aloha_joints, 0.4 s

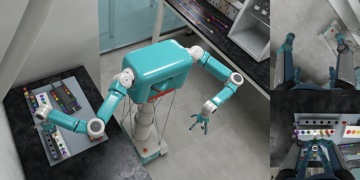R joints 55 56 117 91 104 100 -94, 25 -742 203, 0 0 -100, -72 69 0, 8, tips 0 -11 122, 12 0 122, 0 10 123, -10 0 122. L joints 68 44 -71 111 -103 88 -11, 394 144 152, 0 0 -100, 0 -100 0, 126, tips 0 73 123, 73 0 123, 0 -73 123, -73 0 123. Torso joints 501. Base. Camera 780 -725 1483, -50 37 -79, 49 86 9
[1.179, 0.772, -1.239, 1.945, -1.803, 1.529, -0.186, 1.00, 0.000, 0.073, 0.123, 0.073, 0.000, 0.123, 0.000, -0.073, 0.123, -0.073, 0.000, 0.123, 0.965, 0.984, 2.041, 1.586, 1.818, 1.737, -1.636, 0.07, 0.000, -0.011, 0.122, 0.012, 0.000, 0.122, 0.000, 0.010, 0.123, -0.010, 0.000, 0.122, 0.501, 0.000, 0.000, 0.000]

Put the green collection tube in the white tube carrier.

[1.178, 0.772, -1.239, 1.945, -1.804, 1.529, -0.186, 1.00, 0.000, 0.073, 0.123, 0.073, 0.000, 0.123, 0.000, -0.073, 0.123, -0.073, 0.000, 0.123, 1.058, 0.884, 2.100, 1.638, 1.801, 1.617, -1.615, 0.00, 0.000, 0.001, 0.115, -0.007, 0.000, 0.111, 0.000, -0.008, 0.111, 0.008, 0.000, 0.111, 0.501, 0.000, 0.000, 0.000]
